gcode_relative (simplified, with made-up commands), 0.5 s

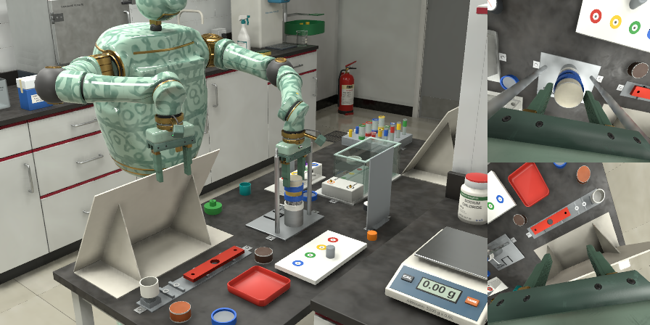R 502 -343 277, 0 0 -100, -25 -97 0, 67. L 578 53 152, 1 0 -100, 0 -100 0, 59. Base. Camera 1520 -1208 794, -63 69 -35, 75 66 -3

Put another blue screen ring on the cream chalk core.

T2 G91 G1 X-1.7 Y0.5 Z22.2 A0.0 B0.0 C1.0 S61.5
